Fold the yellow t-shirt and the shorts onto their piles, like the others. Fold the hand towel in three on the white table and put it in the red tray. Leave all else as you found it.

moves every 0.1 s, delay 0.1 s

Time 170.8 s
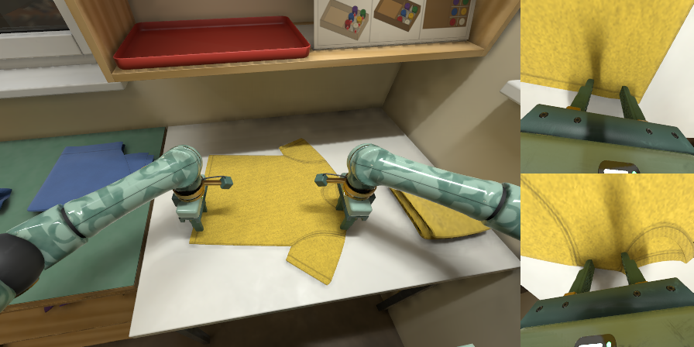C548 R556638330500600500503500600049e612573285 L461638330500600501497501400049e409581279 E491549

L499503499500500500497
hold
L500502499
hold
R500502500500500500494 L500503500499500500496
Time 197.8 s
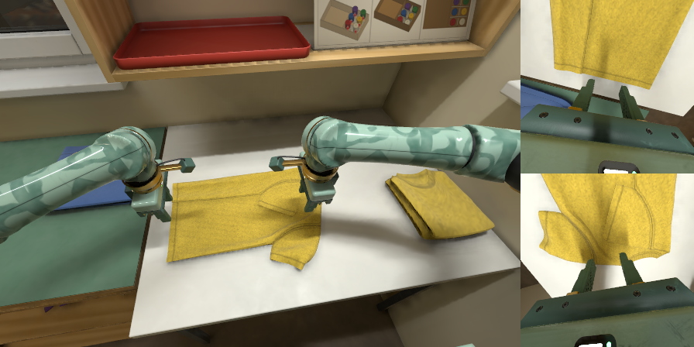C548 R528618329498599511486489598044e599556303 L444620325499599511514511402045e390568272 E491549

R493503463496500499500 L504504476496500499500
R494503464496500499500 L504505477496500499500
R495504467495500500500 L504506477495500499500
R495506470495500500500 L503507479495500500500
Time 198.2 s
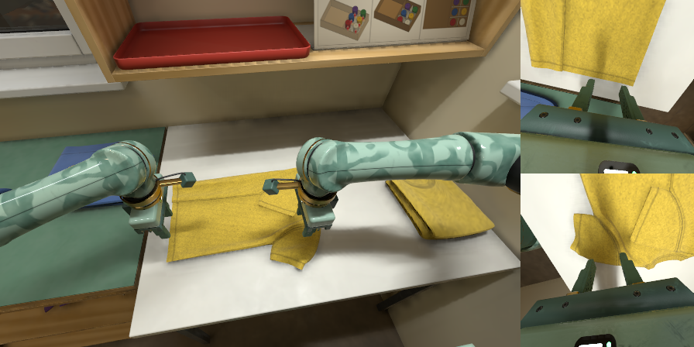C548 R525620312499600504486496599044e598557304 L446622314500600504514504401045e387569269 E491549

R495508474496500499500 L503508481496500500500
R496510478 L503510483
R498515483499499500500 L502515486
R499520487 L502519489
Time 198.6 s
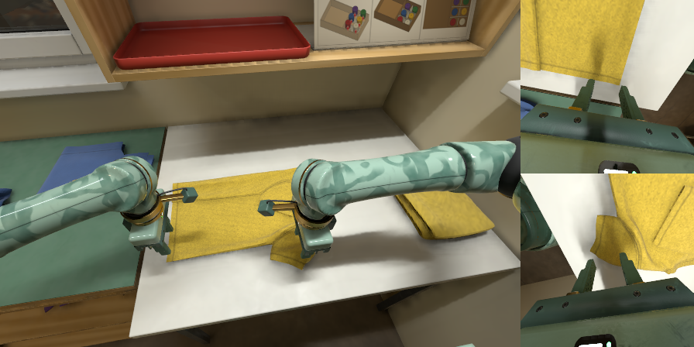C548 R524623303500600501486499599044e596559304 L447626307500600501514501401045e386570267 E491549

R499519491499500500500 L502517492
R499515495 L501512495
R500507497 L500506497
hold
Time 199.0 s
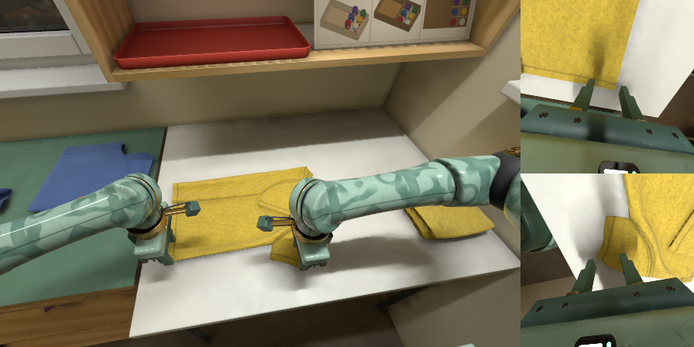C548 R523631300500600500486500599044e595564302 L447633305500600501514501401045e386574264 E491549

hold
R500500500
R499500501
R495500503 L502500500499500500500
R491501505 L504501500499500500497
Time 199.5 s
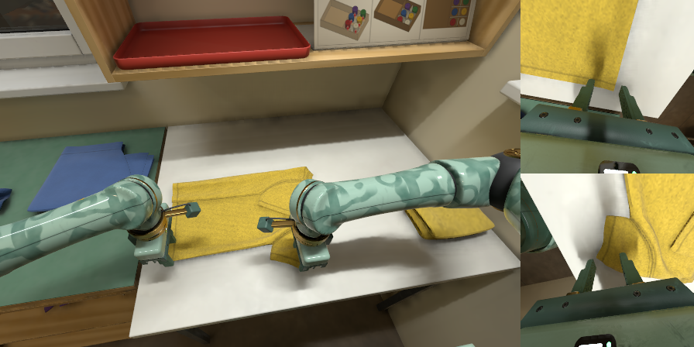C548 R523631300500600500486500599044e595564302 L447633304500600501514501401045e386574264 E491549

R490502505 L504502500
R491503505 L504503500e503506500
R493504504 L503504500
R495504502 L502504500
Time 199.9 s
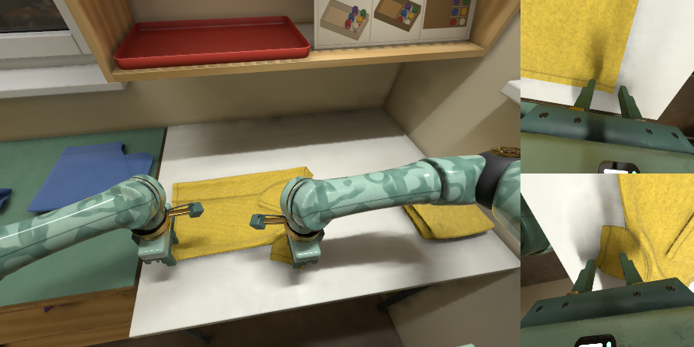C548 R519632302500600500486500599044e590565304 L449634304500600500514500401042e388576265 E491549

R497505501 L502504500
R498508500 L501504499500500499500
R499510500 L501505500
R500510500 L500506500500500500500
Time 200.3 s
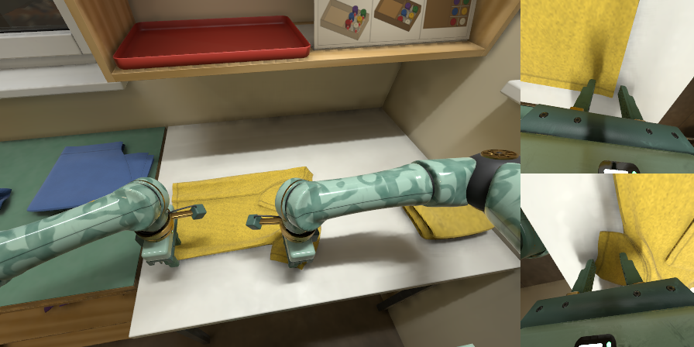C548 R518635303500600500486500599044e589567304 L449635305500600500514500401042e389577265 E491549

R500506500
hold
R500500499
hold
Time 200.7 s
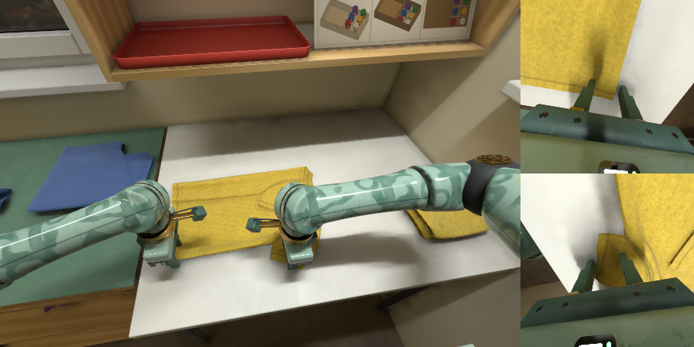C548 R517637303500600500486500599044e589568304 L449637305500600500514500401042e389578265 E491549

hold
hold
R500500500 L500500500
R500501500 L500502500
R500502500
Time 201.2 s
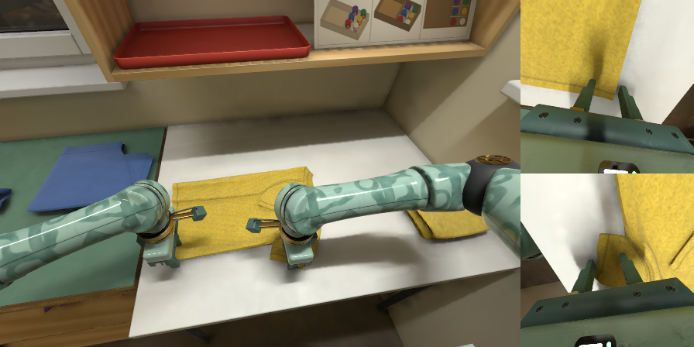C548 R518638303500600500486500599044e589569303 L449637305500600500514500401042e389578264 E491549

R500502500 L501502499
R500502499 L501503499
R500503499 L500503499
L500503499
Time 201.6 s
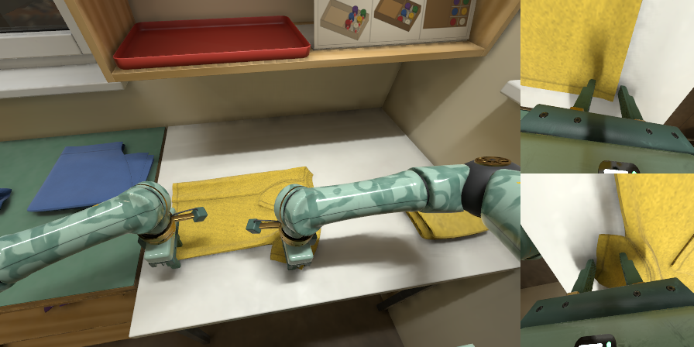C548 R517638303500600500486500599044e589569303 L449638305500600500514500401042e389578265 E491549

R500503500500500500500
R500502500500500500495 L500502500499500500494
R500502501 L500502501
R500502502500500500493 L500503502499500500491
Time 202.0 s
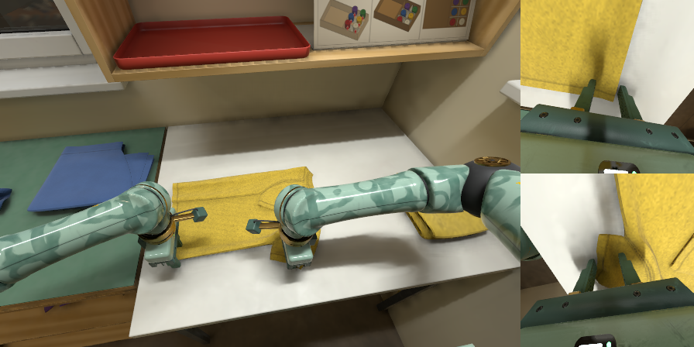C548 R517638303500600501486499599039e589569303 L449638305500600500514500401036e389578265 E491549

R500502503 L500502502
R500502503499500500495 L499502502499500500496
R500502504 L499502503
R500502503500500500495 L499503502499500500496
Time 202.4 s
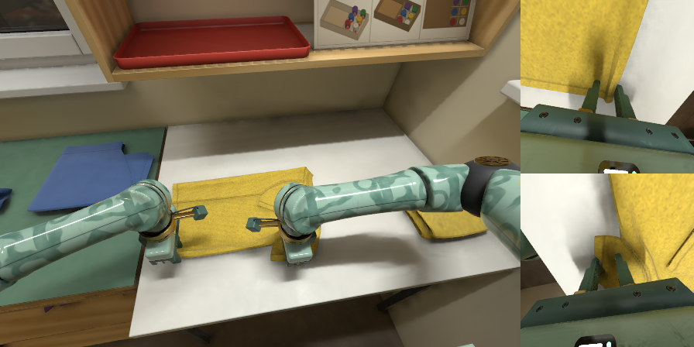C548 R517638304500600500486500599028e589569304 L449638306500600500514500401027e390578265 E491549

R499502503 L499503503
R499502503500500500495 L499502502500500500495
R499502504 L499502503
R500502503500500500495 L499502503500500500496
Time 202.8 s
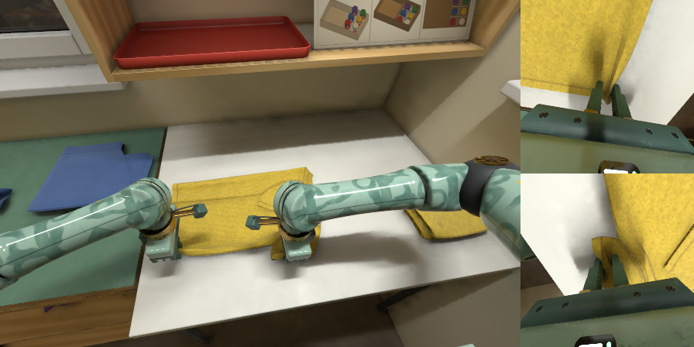C548 R517638305500600500486500599018e588569304 L449638307500600500514500401017e390578266 E491549

R500502503 L499502503
R500502503500500500494 L499502502499500500494
R500502504500500500494 L499503503499500500494
L499502502500500500495
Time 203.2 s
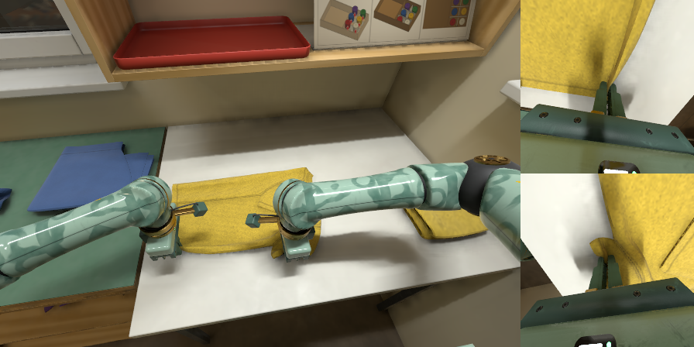C548 R517638307500600501486499599005e588569304 L449638308500600499513499401004e390578266 E491549

hold
R500502501
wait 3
L500503501
hold
hold
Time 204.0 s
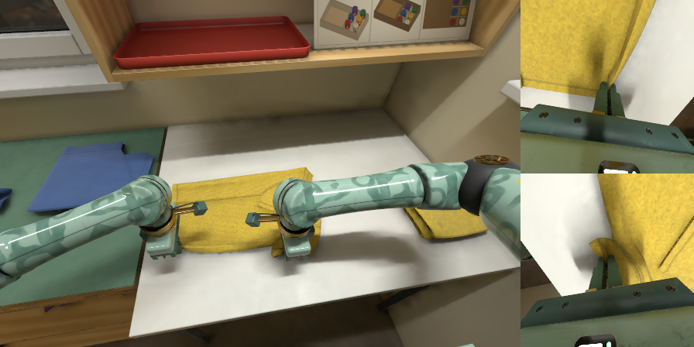C548 R517638307500600501486499599005e588569304 L449638309500600500513500401003e390578266 E491549

hold
L499502500
R500499501 L499501500
R500495501 L499500500
R500490502499501500500 L499498501
R500485503 L499496501500499500500
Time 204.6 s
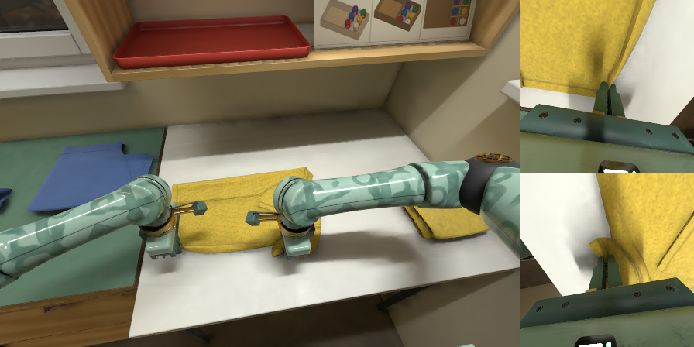C548 R517637307500600500486500599005e588568304 L449638309500600500513500401003e390578266 E491549

R500481505 L499494502
R500480506 L499492502
R499481507 L499493503
R499483507500500499500 L499494503
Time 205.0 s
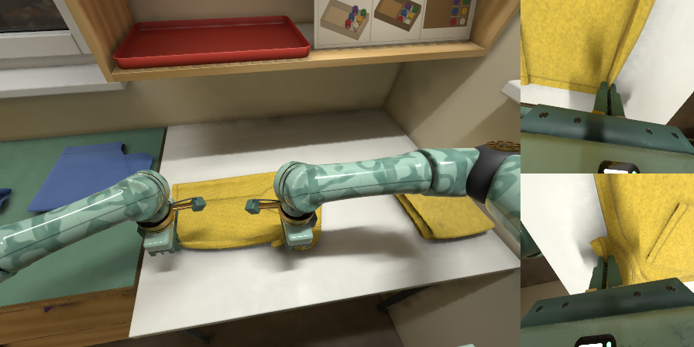C548 R517629309500600500487500599005e589563306 L449635310500600500514500401003e390576267 E491549

R499484509499500499500 L499494504498500500500
R499485511498500499500 L499494504497500499500
R499486513497500500500 L499494505496500499500
R499485514497500500500 L499494506496500500500
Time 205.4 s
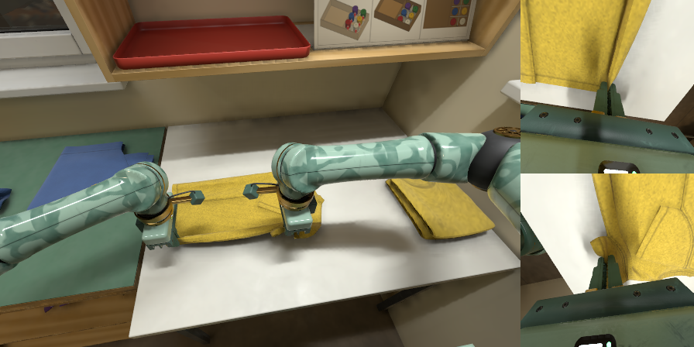C548 R517623314501600498487502599005e588559308 L448633311501600497514497401003e390575268 E491549

R499486516497500499500 L499494507496500500500
R499487518497500499500 L499495507496500499500
R498489519 L498496508496500499500
R498491519498500500500 L499497508496500499500
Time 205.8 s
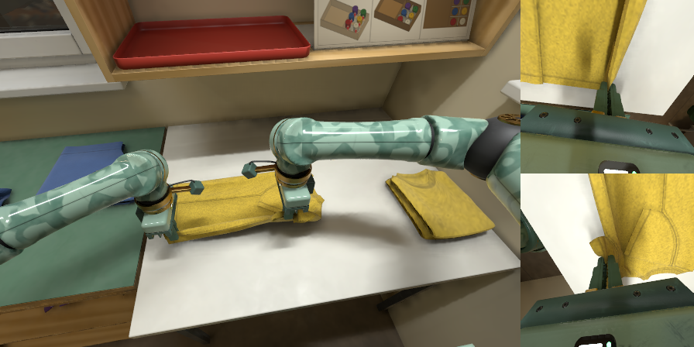C548 R516617321501600493487507599005e586554309 L448631315502600491514490401003e392573271 E491549

R498493518497500500500 L499497507496500500500
R498495518497500500500 L499498507496500500500
R498499518498500499500 L499499507496500499500
R498502518498500499500 L499500507496500499500
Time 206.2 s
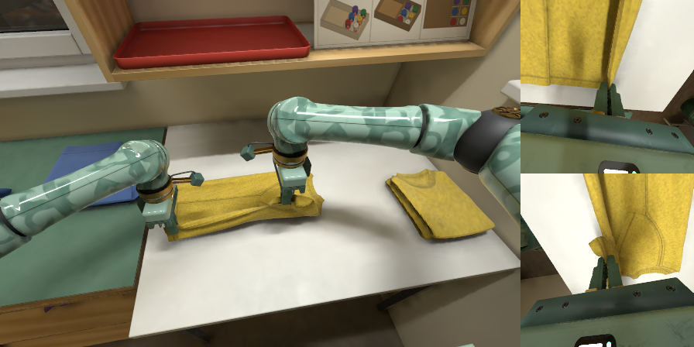C548 R515615329502599489487511598005e583553311 L447630318502599484514484402003e394571274 E491549

R498504518497501500500 L498501507496500499500
R498505519497500500500 L499502507495500499500
R498507519498500499500 L499502506495500500500
R497508518498500499500 L499502506496500500500
